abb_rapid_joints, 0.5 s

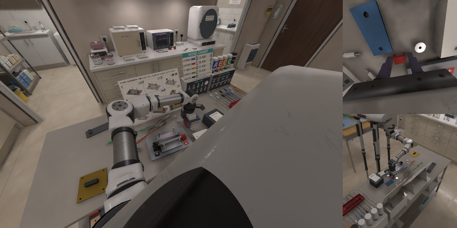R joints 15 94 100 89 86 80 8, 530 -479 20, 0 1 -100, -93 36 0, 43. Torso joints 656. Base. Camera 230 -56 601, 53 -49 -69, -68 -73 0
MoveAbsJ [15.2,94.0,100.4,89.0,85.7,80.2,7.6], vmax, fine, tool0;
g_MoveTo 43.0;
Set_torso [655.7];
Set_base [0.0,0.0,0.0];

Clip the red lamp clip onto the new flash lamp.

MoveAbsJ [15.2,94.0,100.3,89.0,85.6,80.3,7.7], vmax, fine, tool0;
g_MoveTo 18.0;
Set_base [-0.1,-0.1,0.0];
